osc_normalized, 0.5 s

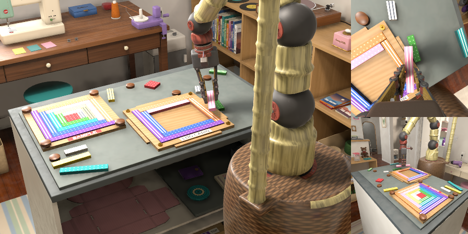R 466 -114 86, -11 -7 -99, -64 -76 13, 24. Base. Camera -697 990 920, 68 -54 -50, -64 -77 -3

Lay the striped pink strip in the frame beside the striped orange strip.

[0.130, 0.225, -0.007, -0.048, 0.049, 0.566, 0.73, 0.000, 0.000, 0.000]
